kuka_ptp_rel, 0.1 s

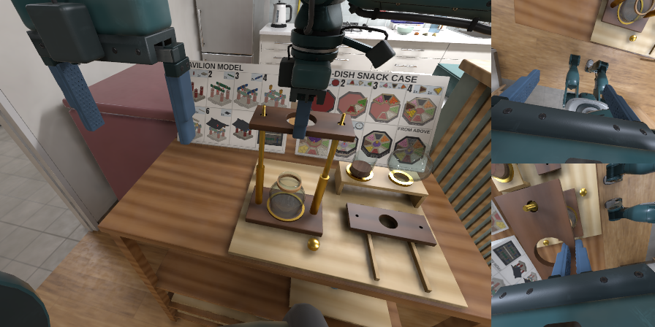R joints 119 9 -100 77 -61 92 156, 465 5 288, 1 0 -100, -100 1 -1, 10. L joints 152 49 -110 118 -43 98 -115, 297 190 366, 0 0 -100, 0 -100 0, 110. Torso joints 383. Base. Camera 112 20 491, 75 18 -64, 23 -97 0

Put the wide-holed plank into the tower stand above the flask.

R: PTP_REL {A1 -0.25, A2 0.07, A3 -0.15, A4 0.28, A5 -0.19, A6 -0.33, A7 0.11}
R: GRIP(0.6)
